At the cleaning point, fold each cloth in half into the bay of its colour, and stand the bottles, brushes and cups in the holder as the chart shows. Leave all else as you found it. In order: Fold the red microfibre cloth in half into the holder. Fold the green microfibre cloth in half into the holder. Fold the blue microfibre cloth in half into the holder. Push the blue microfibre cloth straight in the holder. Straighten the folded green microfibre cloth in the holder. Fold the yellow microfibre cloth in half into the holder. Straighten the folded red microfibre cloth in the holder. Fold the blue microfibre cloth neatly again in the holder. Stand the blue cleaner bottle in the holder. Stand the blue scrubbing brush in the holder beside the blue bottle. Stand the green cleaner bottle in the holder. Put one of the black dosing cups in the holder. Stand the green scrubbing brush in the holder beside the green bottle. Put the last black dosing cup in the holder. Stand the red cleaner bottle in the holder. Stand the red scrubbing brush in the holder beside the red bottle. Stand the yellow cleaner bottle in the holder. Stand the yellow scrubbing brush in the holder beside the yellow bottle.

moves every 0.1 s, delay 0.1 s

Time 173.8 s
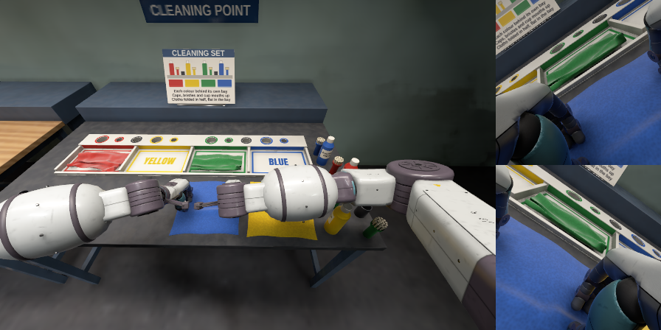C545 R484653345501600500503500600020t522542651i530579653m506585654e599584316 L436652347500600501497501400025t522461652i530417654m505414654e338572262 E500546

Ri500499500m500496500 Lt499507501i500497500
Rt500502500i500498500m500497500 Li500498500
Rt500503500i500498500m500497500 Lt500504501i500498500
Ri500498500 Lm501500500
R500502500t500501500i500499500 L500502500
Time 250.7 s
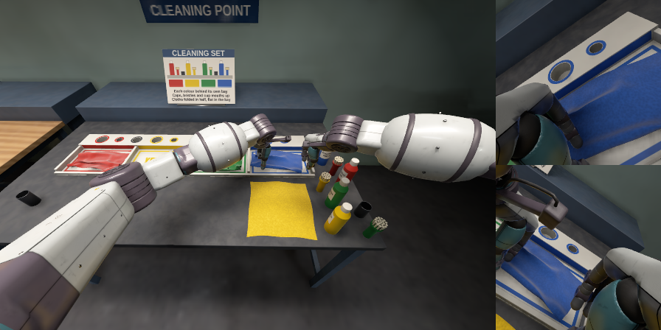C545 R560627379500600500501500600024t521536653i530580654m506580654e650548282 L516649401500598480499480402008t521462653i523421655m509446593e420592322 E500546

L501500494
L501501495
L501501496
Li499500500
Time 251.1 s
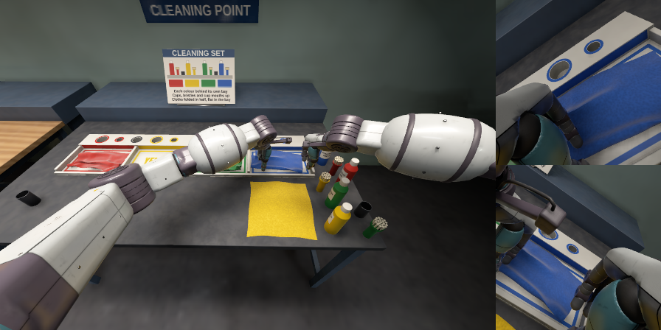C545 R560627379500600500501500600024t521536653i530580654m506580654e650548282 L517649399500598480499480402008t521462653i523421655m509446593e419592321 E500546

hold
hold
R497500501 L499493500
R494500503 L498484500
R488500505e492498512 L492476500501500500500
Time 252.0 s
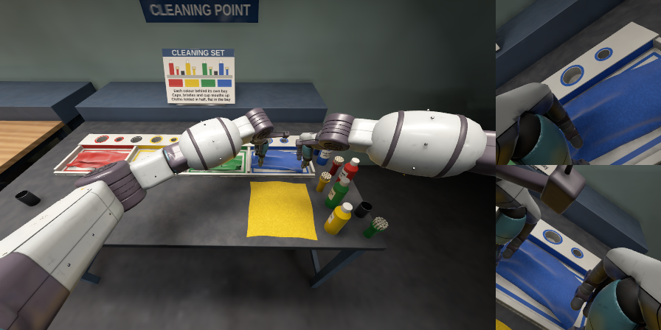C545 R554627381500600500501500600024t521536653i530580654m506580654e646548288 L511639397500599484499484401008t521462653i523422655m509446593e411589320 E500546

R477503506 L465485496507500500500e463493487
R481502505 L470489496505500500500
R486502504 L478492498503500500500
R494501503 L489497499
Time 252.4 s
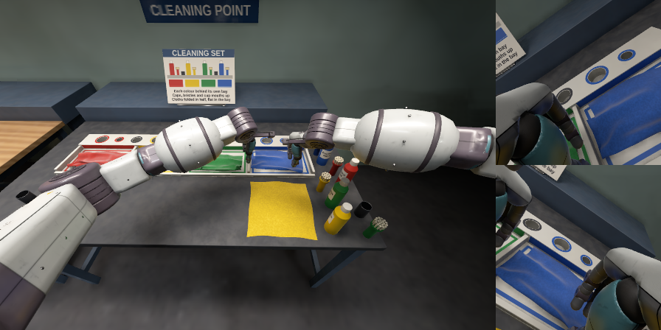C545 R545628384500600500501500600024t521536653i530580654m506580654e641550295 L498633397500600494499494400008t521462653i523422655m509446593e397587316 E500546

L496499500501500500500
hold
hold
hold
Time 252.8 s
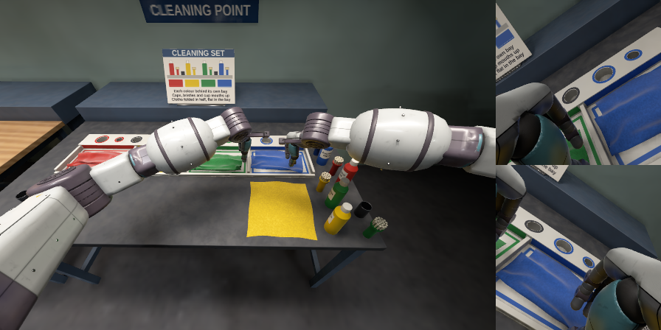C545 R543628385500600500501500600024t521536653i530580654m506580654e639550296 L494632396500600495499495400008t521462653i523422655m509446593e394587314 E500546

Lt500502500i500497501m500500501
Lt500512502i500485502m500502511
Lt500527503i501470503m498485539
Lt500542500i504465501m496449557
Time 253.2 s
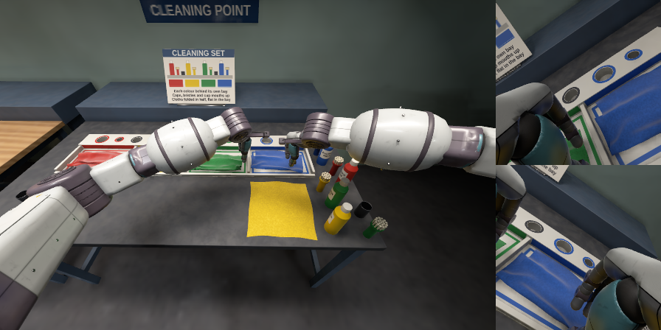C545 R543628385500600500501500600024t521536653i530580654m506580654e639550296 L494632396500600495499495400012t521465654i523418656m509446596e394587314 E500546

Lt501536498i506463496m498433548
Lt500526496m499445523
Lt500514496m501473503
Lt500507498i501496499m500484499
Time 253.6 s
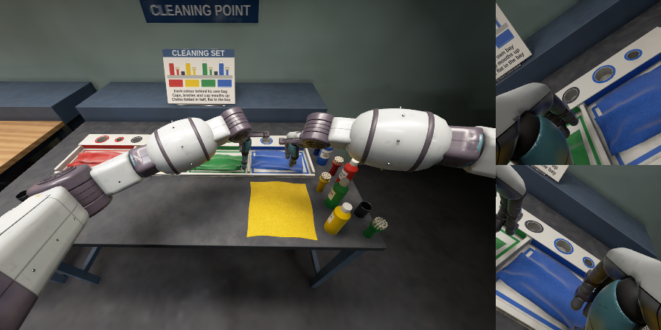C545 R543628385500600500501500600024t521536653i530580654m506580654e639550296 L494632396500600495499495400107t522507654i528374655m506386655e394587314 E500546

Lt500503499i501499500
R499500500 Lt500498501i501503501m500497500
R495500500 L495500499m500501500
R489501501t500499500i500501500m500501500 L490500499t500494501i500501500
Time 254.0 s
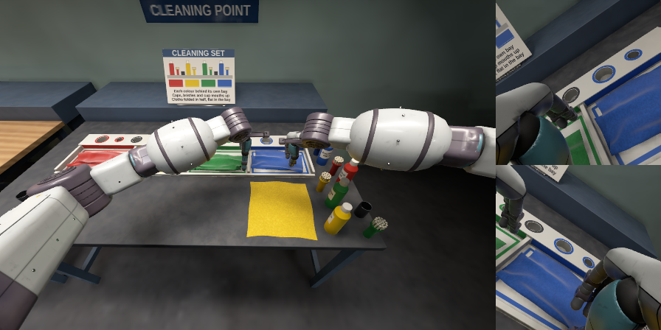C545 R543628385500600500501500600024t521536653i530580654m506580654e639550296 L494632396500600495499495400119t522513652i530371654m506371654e394587314 E500546

R483502503 L483501499t500496501i500502500m500504500
R479502504 L479501499t500497501i500504501m500503500
R476502504e483501517 L477501499t500491502i500509502m500506500e481496491
R477502504i500501500m500501500 L477500499501500500500t500496500i500504500m500502500
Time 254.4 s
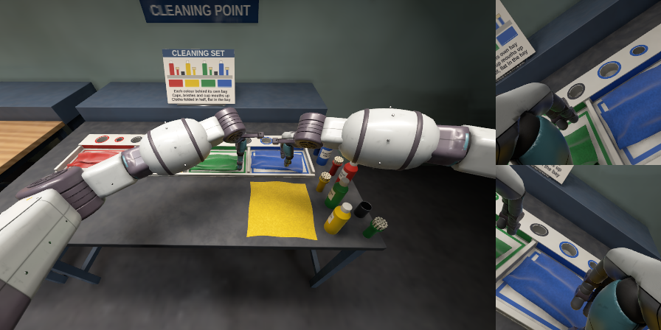C545 R537629386500600500501500600026t521535653i530581654m506581654e635552300 L489632396500600495499495400113t522508653i530375655m506375654e390587312 E500546

R477502504 L477500499i500503499m500505500
R477503504t500499500 L477501498t499501499i500501499m500505500
R477503504 L477500499t499498499i500503499m500505500
R477502504i500501500e481501515 L477500500t500497500i500505500m500505500
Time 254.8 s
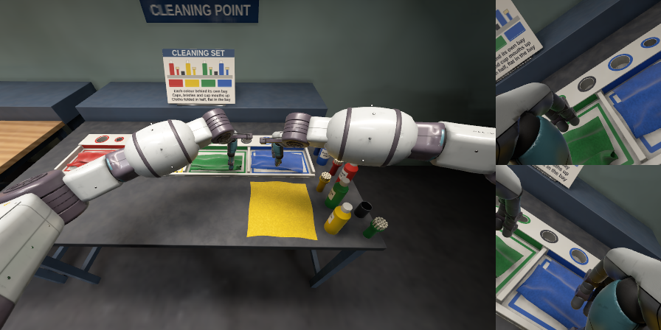C545 R528630387500600500501500600027t521535653i530582654m506582654e629552306 L480632395500600496499496400103t522504654i530381655m506380654e382586308 E500546

R477503504t500499500 L477500499501499500500t500497500i500505500m500505500
R476502504m500501500 L477501498t500495500i500506500m500505500
R477503503 L477501498t500496500i500506500m500505500e483495489
R478502504t500499500i500501500m500501500 L477501499t500495500i500506500m500505500e483493489
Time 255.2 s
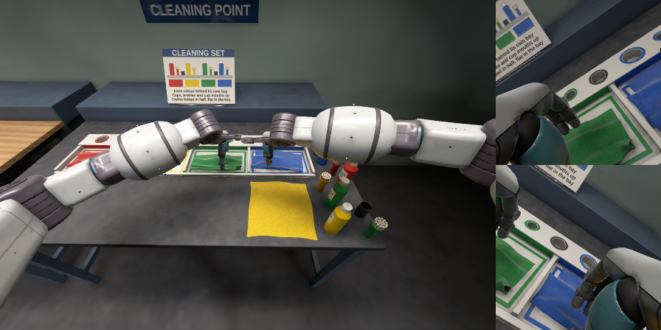C545 R519631389500600500501500600028t521534653i530583654m506582654e622554312 L470632395500600497499497400093t521500654i530387654m506386654e376585303 E500546

R477502504 L477500499t500494500i500506500m500505500
R477503504m500501500 L477501499501500500500i500506500m500505500
R476503504 L477501499t500493500i500506500m500505500
R477503504t500499500i500501500e479501512 L477500499t500492500i500506500m500505500
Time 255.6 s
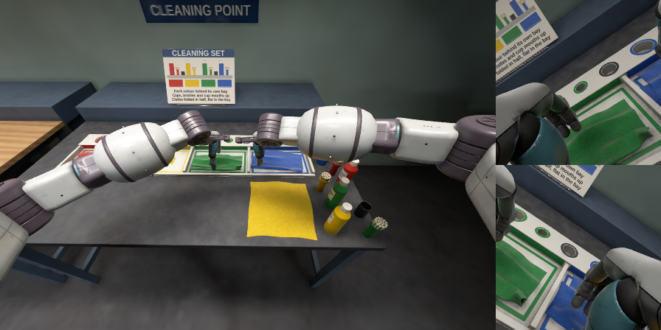C545 R510632391500600500501500600030t521533653i530583655m506583654e614556316 L461633395500600498499498400079t521493654i530394654m506392654e369583299 E500546

R477502503 L477500499t500491500i500505500m500505500
R477502503m500501500 L478500499t500491500i500505500m500505500
R477504503 L478503498501500500500t500497500i500505500m500505500
R478504503t500499500 L479503499t500497500i500505500m500505500
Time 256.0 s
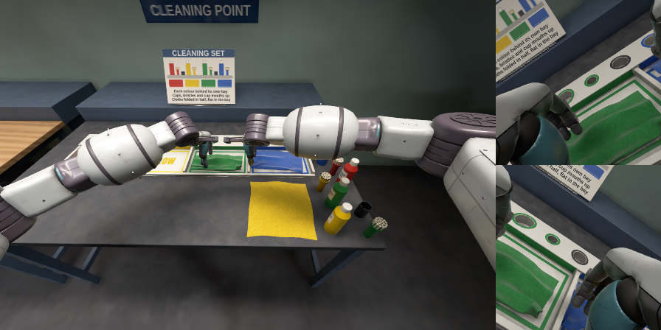C545 R502633392500600500501500600031t521532653i530584655m506584655e606557321 L453633395500600499499499400066t521485654i530400654m506398654e363582294 E500546

R478505503e479503510 L479504499t500497500i500505500m500505500e487494489
R478505502i500501500m500501500 L479503500t500495500i500505500m500505500
R478506501 L480504499i500505500m500505500
R480507500t501499500 L482507499t500495500i500505500m500505500
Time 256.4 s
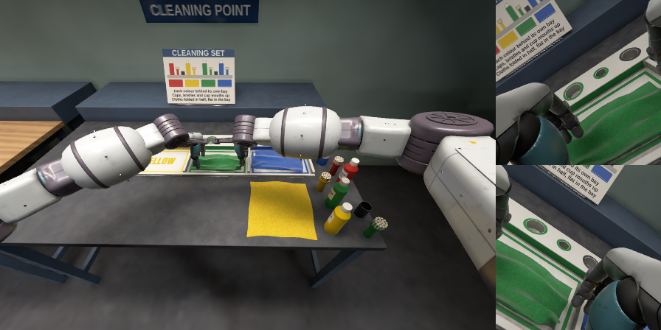C545 R491635393500600500501500600033t521531653i530585655m506585655e598558325 L443634394500600500499500400053t521480654i530407654m506404654e358579289 E500546

R483508499 L487507500t500496500i500504500m500505500
R489506500 L491505500t500495500i500504500m500505500
R494504499 L496503500t500495500m500505500
Lt500499500i501500500m499500500
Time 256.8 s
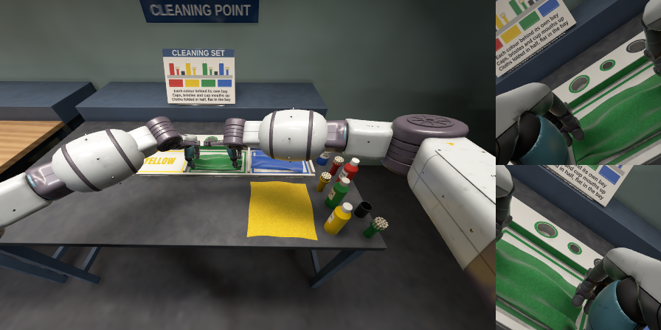C545 R485637393500600500501500600034t521531653i530585655m506586655e592561327 L438636394500600499499499400044t521475654i530412654m506410654e356579286 E500546

Lt500494499i500504500m500502500
Lt500498500i500501500
Lt500495499i500502500
R500501501 L500501501t499500500i500499500
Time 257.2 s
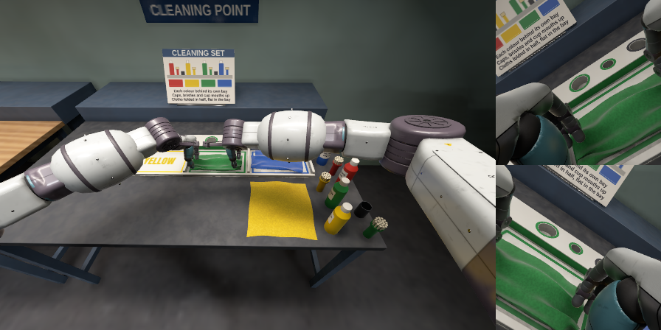C545 R484638393500600500501500600034t522531653i530585655m506586655e592561327 L437637394500600500499500400035t522470653i530416654m506413654e355579286 E500546

R500503502 L500503502t500501500i500499500
R500505503 L500505502
R500506503e497499501 L500506503t500501500
R500506503 L500506503
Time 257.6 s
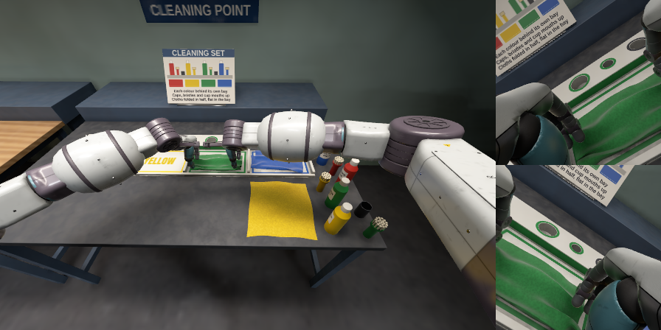C545 R484639394500600500501500600034t522531653i530585655m506586655e591562327 L437638395500600499499499400035t521470653i530415654m506414654e356580286 E500546

R500505503 L500506503
R500507502 L500506502
R500505502 L500505503
R500505502 L500505503501500500500
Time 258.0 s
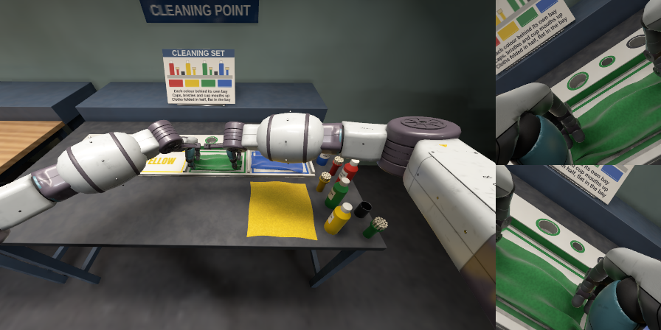C545 R484641395500600500501500600034t522531653i530585655m506586655e591562327 L437640396500600499499499400035t521470653i530415654m506414654e357581287 E500546

R500506502 L500506502
R500506502 L500506501
R500506502 L500506502
R500506502 L500506502
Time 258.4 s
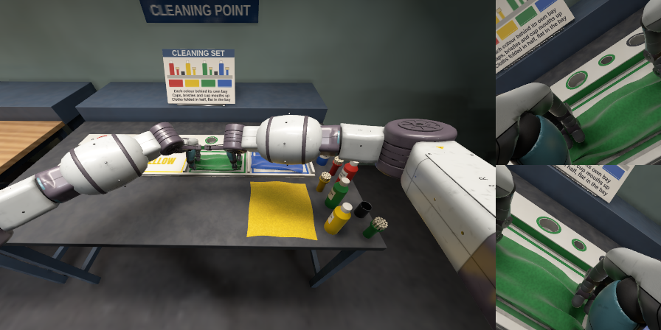C545 R484644396500600500501500600034t522531653i530585655m506586655e590564327 L437642397500600500499500400035t521470653i530415654m506414654e357582287 E500546

R500507502 L500506502
R500506502 L500506502
R500506501 L500506501
R500506501500501500500 L500506501
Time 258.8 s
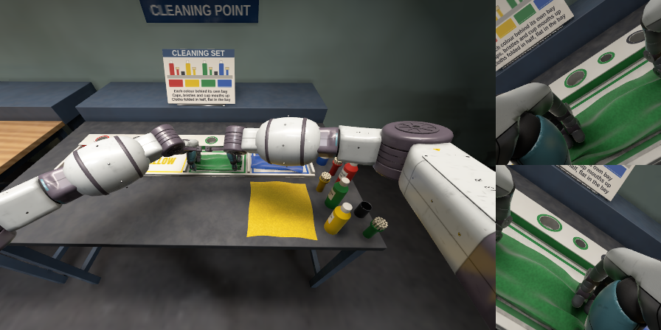C545 R484646397500600500501500600034t522531653i530585655m506586655e589565327 L437645398500600500499500400035t521470653i530415654m506414654e358583287 E500546

R500506501 L500506501
R500506501 L500507501
R500506501 L500507500
R500506500 L500506500
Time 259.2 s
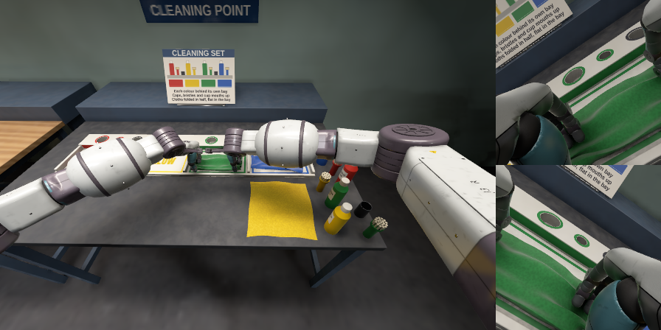C545 R484648397500600500502500600034t522531653i530585655m506586655e589567326 L437647398500600500499500400035t521470653i530415654m506414654e359584287 E500546

R500506500e499499501 L500506500e500499501
Re499498501 L500506499
R500499500 L500499500t500504501
Rt499497501e501503499 L500498499
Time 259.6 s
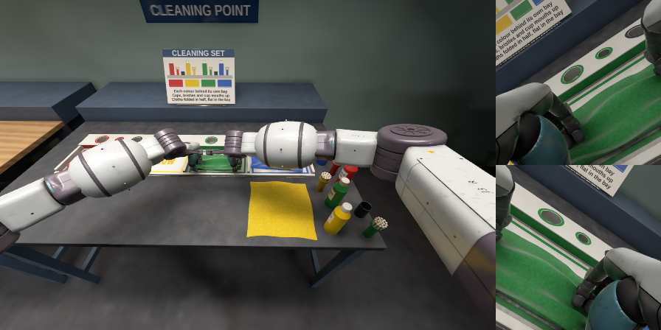C545 R484650397500600500502500600033t522532653i530585655m506586655e588567327 L437649398500600500499500400032t521467652i530415654m506414654e359584287 E500546

Lt500506501
hold
Lt500505501
Lt500506501
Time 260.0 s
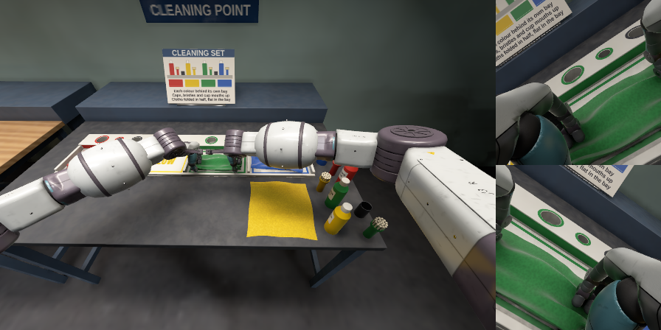C545 R484650397500600500502500600034t521531653i530585655m506586655e588567326 L437648398500600500499500400033t522468653i530415654m506414654e359584287 E500546

Rt500501500i500498500m500498500 Lt500501501i500502500m500502500
Rt500503500m500499500 L500501499t500499500i500501500m500501500
R500501500t500508498i500496499m500497499 L500502500t500493498i500505499m500502499
R500502501t501515497i500492498m500495499 L500503501t501486497i500509498m500505499
R500503502t501513497 L500504501t501487497
R500503501t500496501i500502501m500500501 L500503501t501487497i500509498m500505499
